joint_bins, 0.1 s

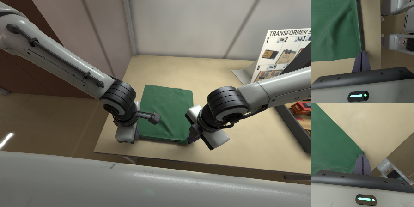R joints 111 34 -123 136 -93 63 -24, 289 -132 823, 0 0 -100, -85 -53 -1, 3. L joints 116 24 -126 134 90 -57 14, 283 104 824, 1 1 -100, -100 -2 -1, 2. Torso joints 308. Base. Head 6 54. Camera 142 7 1267, 58 6 -81, 10 -100 0

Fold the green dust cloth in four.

128 128 128 128 128 128 128 3 128 128 128 128 128 128 128 0 128 128 128 128 128 128
